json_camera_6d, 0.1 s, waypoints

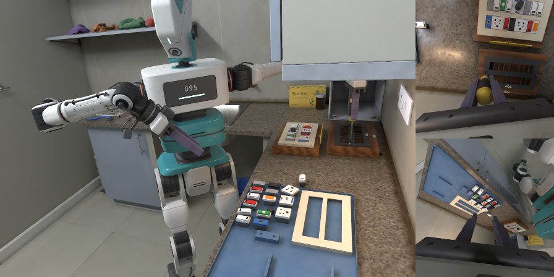R -35 28 913, 72 55 43, -27 -36 89, 46. L 623 -99 1284, 11 92 38, 15 -39 91, 29. Base. Camera 666, -11 -91 -39
{"right": {"position": [-0.035, 0.028, 0.913], "rotation": [-0.643, 0.758, 0.110, -0.268, -0.357, 0.895], "gripper": 0.046}, "left": {"position": [0.623, -0.099, 1.284], "rotation": [-0.983, 0.040, 0.177, 0.148, -0.393, 0.907], "gripper": 0.029}, "base": [0.000, 0.000, 0.000]}

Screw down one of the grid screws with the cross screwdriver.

{"right": {"position": [-0.035, 0.028, 0.913], "rotation": [-0.643, 0.758, 0.107, -0.268, -0.354, 0.896], "gripper": 0.046}, "left": {"position": [0.623, -0.099, 1.284], "rotation": [-0.931, 0.227, -0.284, -0.347, -0.324, 0.880], "gripper": 0.000}, "base": [0.000, 0.000, 0.000]}
